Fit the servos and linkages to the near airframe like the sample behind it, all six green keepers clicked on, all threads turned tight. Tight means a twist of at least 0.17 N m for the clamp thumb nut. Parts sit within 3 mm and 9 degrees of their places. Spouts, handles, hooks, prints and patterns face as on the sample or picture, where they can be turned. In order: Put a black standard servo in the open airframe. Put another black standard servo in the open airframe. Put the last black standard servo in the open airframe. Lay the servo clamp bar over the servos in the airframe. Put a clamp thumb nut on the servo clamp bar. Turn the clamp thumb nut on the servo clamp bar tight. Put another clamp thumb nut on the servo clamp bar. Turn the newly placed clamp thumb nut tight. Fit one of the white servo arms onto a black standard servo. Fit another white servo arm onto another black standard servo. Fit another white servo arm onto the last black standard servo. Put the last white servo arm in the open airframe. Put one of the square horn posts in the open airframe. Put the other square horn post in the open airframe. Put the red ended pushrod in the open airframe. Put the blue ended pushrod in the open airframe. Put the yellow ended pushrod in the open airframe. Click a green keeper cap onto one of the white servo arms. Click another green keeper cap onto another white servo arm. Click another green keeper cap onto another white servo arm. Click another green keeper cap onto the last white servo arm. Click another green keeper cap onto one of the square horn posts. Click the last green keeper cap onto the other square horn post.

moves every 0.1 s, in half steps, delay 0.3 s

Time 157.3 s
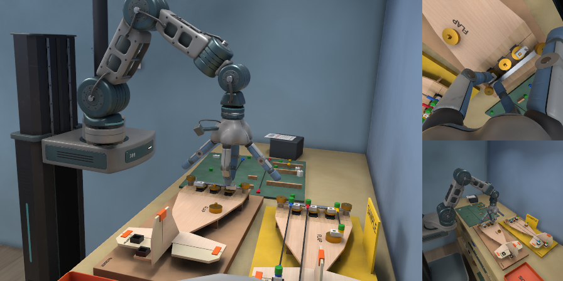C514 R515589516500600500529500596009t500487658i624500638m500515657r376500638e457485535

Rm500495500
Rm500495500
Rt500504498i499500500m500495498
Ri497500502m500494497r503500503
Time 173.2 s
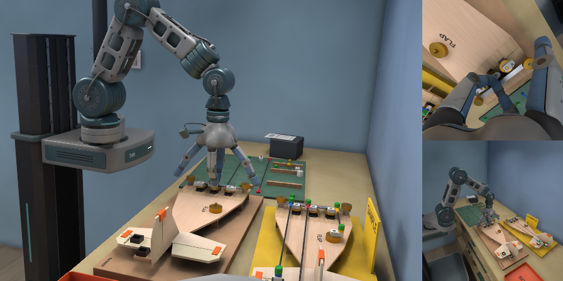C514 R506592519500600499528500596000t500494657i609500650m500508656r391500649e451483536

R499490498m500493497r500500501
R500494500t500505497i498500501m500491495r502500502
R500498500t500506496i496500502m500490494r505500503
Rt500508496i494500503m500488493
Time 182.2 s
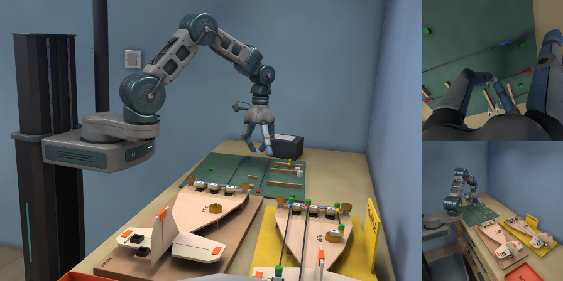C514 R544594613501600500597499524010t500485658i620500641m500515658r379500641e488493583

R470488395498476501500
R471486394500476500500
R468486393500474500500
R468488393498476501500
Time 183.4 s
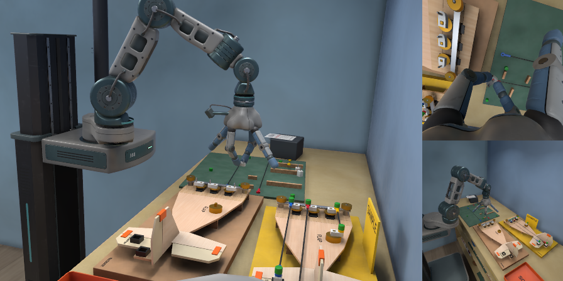C514 R524586544500600500569500572010t500485658i620500641m500515658r379500641e462483546

R468486393500474500500
R471488394498476501500
R472490395498476501500
R471496396499476498500
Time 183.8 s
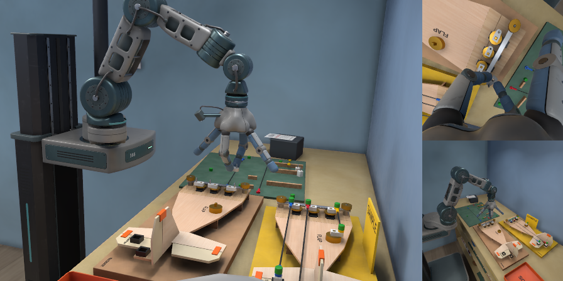C514 R517582521500600500554500584010t500485658i620500641m500515658r379500641e455483538

R472506405499478498500
R479522423498480501500
R487536450498486501500
R495544476e504522479
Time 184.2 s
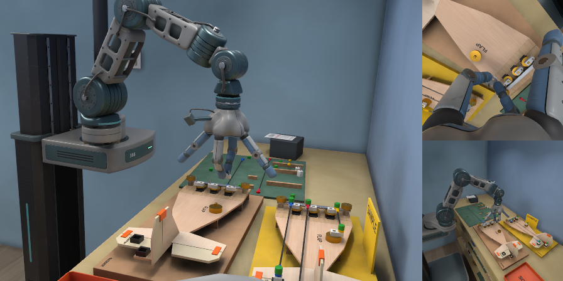C514 R510581498500600501538500593010t500485658i620500641m500515658r379500641e452485529

R497534492e503516488
R500516500499500498500
hold
R501500502
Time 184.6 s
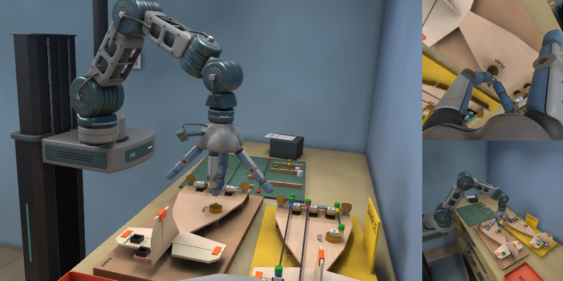C514 R507587487499600500528500596010t500485658i620500641m500515658r379500641e453490522

hold
hold
R503504500
R503506500500502500500
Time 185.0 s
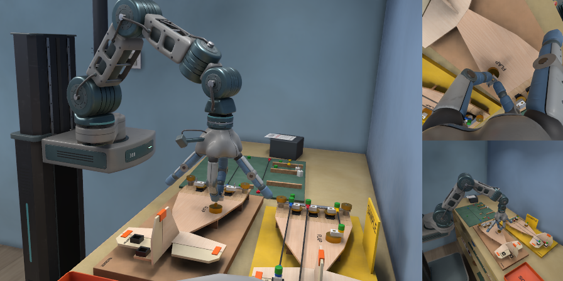C514 R507590486500600500528500596010t500485658i620500641m500515658r379500641e454490521

R501506502
R501506502
R500510500
R500514500
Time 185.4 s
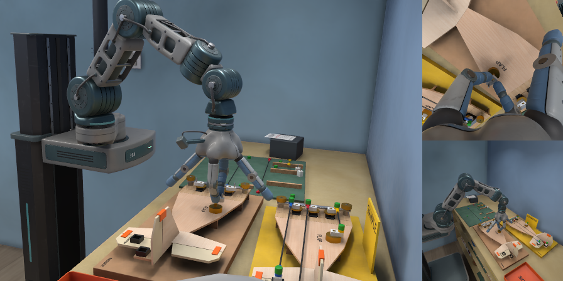C514 R507590486500600500529500596010t500485658i620500641m500515658r379500641e454491521

R498516501
R498512501
hold
Rt500503499
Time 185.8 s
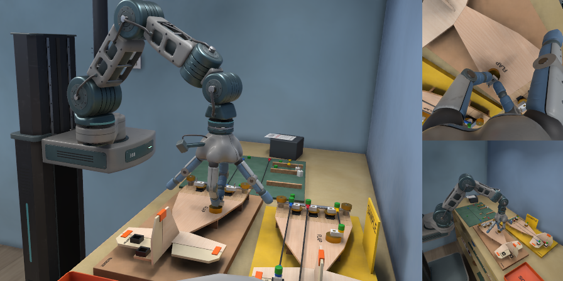C514 R507593486500600500529500596010t500486658i620500641m500515658r379500641e455491521

hold
hold
Rt500501499m500499500
Rt500499500m500499500
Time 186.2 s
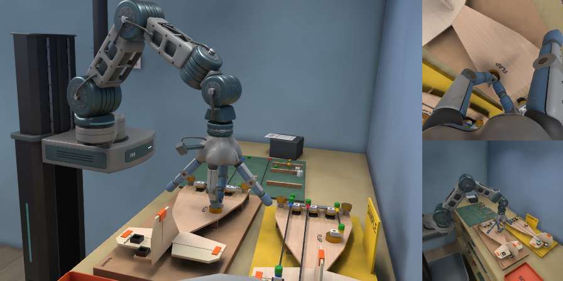C514 R507594486500600500529500596009t500486658i620500641m500514657r379500641e455492521

Rt500498500m500502500
Rt500496500m500505500
Rt500496500
hold
Rt500499500i502500498r499500499
Rr498500498
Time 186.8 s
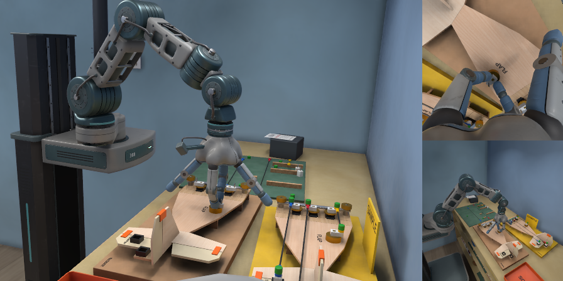C514 R507594487500600500529500596013t500483658i620500641m500515657r379500641e455492521

R501488502t500503499i503500497m500497499
R504466505i501500499r499500499
R516456521500504500500i501500499r499500499
R533462546500510500500i498500501r501500500
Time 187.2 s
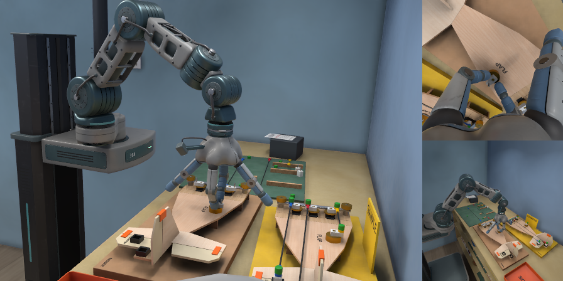C514 R507594487500600500529500596019t500481658i622500640m500519658r378500640e455492521

R548476569500512500500t500501500i500500499r500500499
R556492583500514500500i498500501r502500502
R560502588500516500500i502500498m500500501r498500499
R562506591500516500500i501500500
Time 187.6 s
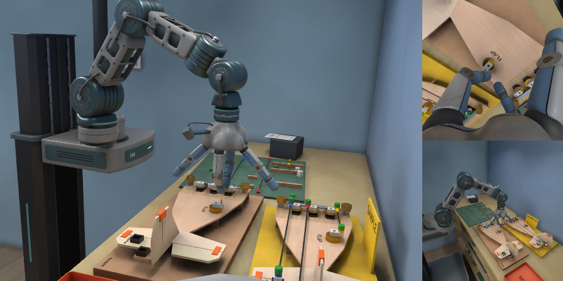C514 R512586493500600500533500594013t500483657i622500640m500516657r378500639e455489524

R562508591500516500500
R561508589500516500500i501500499
R561506589503516500500
R561506592502516499500i501500499
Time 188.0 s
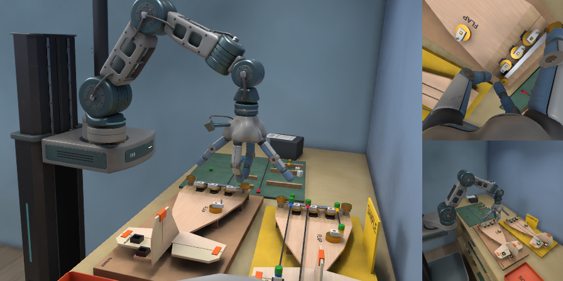C514 R525586513500600499544500590013t500484657i623500639m500516658r376500638e463488533

R561506589500516500500
R561508589500516500500e549522541
R561508589500516500500
R560506590502516499500
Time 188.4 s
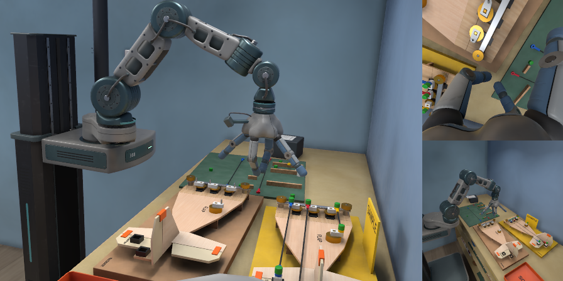C514 R539587532500600500555500583013t500484657i624500638m500516658r376500638e473490541

R562506591502516499500
R561508589500514500500
R561508589499514498500
R561506589499516498500
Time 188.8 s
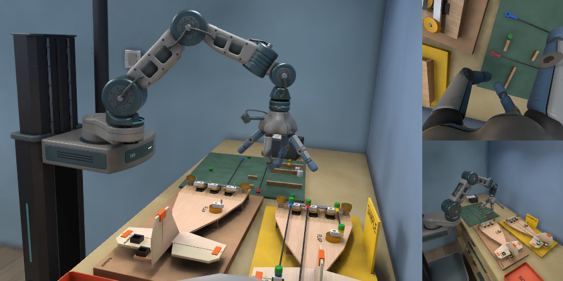C514 R552589552500600500565500576013t500484657i624500638m500516658r376500638e485494551

R561506589502516499500
R561508589502516499500
R557512585499516498500
R553516578499514498500
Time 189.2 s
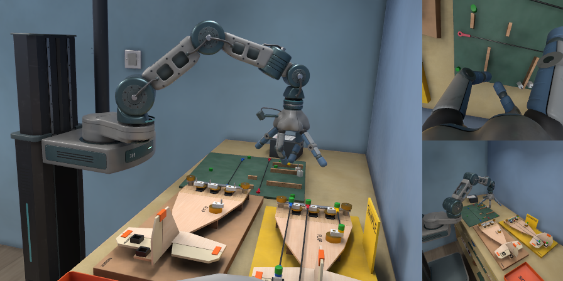C514 R566590571500600500574501567013t500484657i624500638m500516658r376500638e497500563

R541524560502510499500
R523534533502506499500
R509530511
R502514503
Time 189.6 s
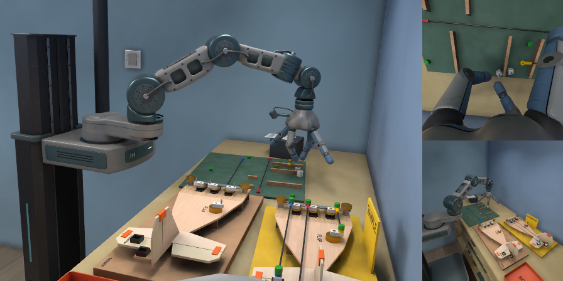C514 R578593589499600500581501559013t500484657i624500638m500516658r376500638e508509575

hold
hold
hold
R499508498500502500500
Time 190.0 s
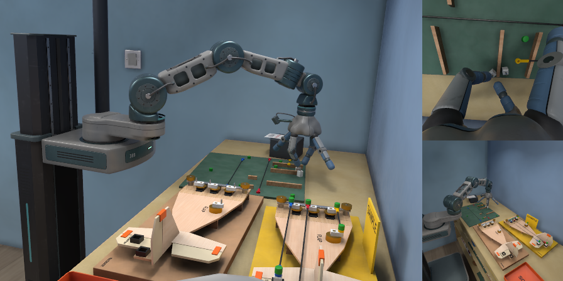C514 R580598591500600500582500557013t500484657i624500638m500516658r376500638e512514579

R499516498
R500520500500502500500
R500518500
R500510500e500508497
Re499506496
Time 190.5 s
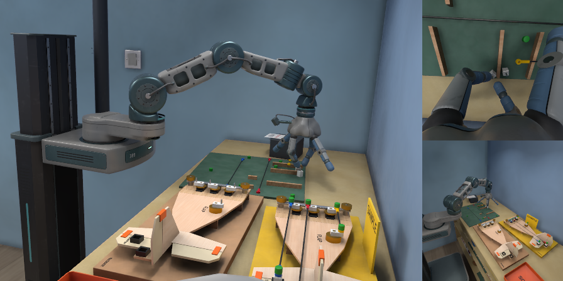C514 R580600591500600500582500557013t500484657i624500638m500516658r376500638e512514579

hold
Rt500504500m500494500
hold
Rt500505500m500494500
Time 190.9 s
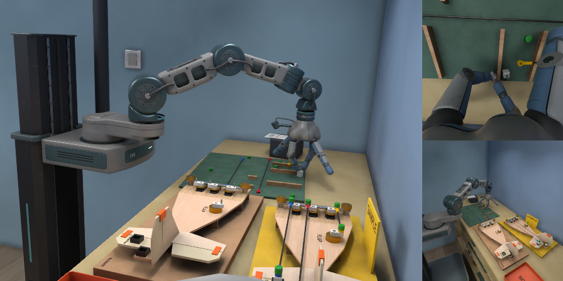C514 R580602591500600500583500556013t500484657i624500638m500516658r376500638e512516578

Rt500505500m500494499
Rt500505500m500495499
Rt500501500m500498499
Rt500501498i497500503m500496497r502500501
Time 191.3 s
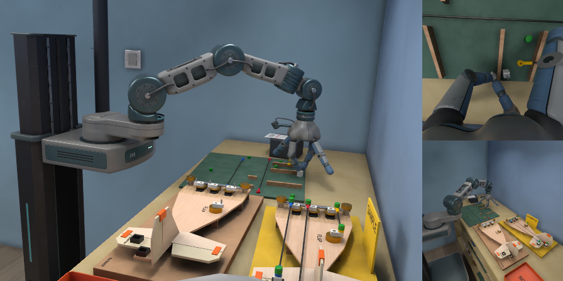C514 R580602591500600500583500556004t500488657i624500638m500511658r376500638e512516578

Ri495500505r503500503
Rm500496498r504500503
Ri498500502m500497499r505500505
hold
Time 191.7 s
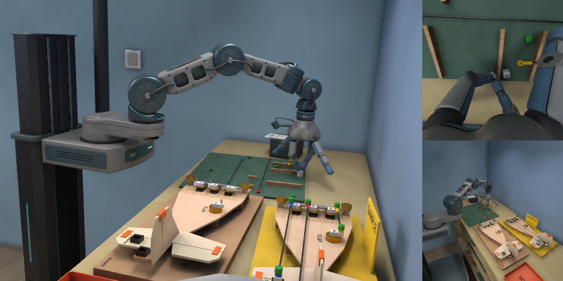C514 R580602591500600500583500556001t500489658i624500638m500510658r376500639e512516578

R500496500
R499476498r501500500
R495452494500502500500r498500499
R482436476500514500500
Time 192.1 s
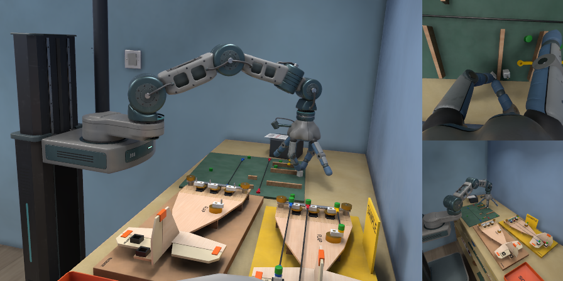C514 R580602591500600500583500556001t500489657i620500642m500509658r381500643e512516578

R467434457500526500500
R452444438500532500500
R444458427500536500500
R441470420500538500500
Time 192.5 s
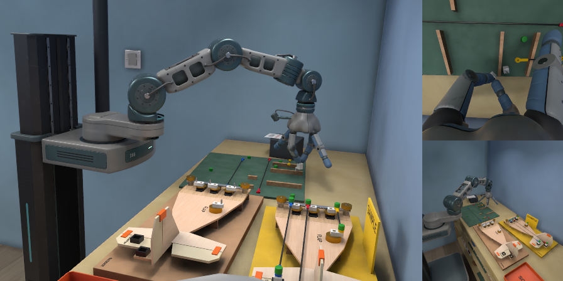C514 R578594589500600500585500553001t500489657i620500642m500509658r381500643e509510577

R438480416501538502500
R437486418501538502500
R435490416500538503500
R435492416498538501500e444476450
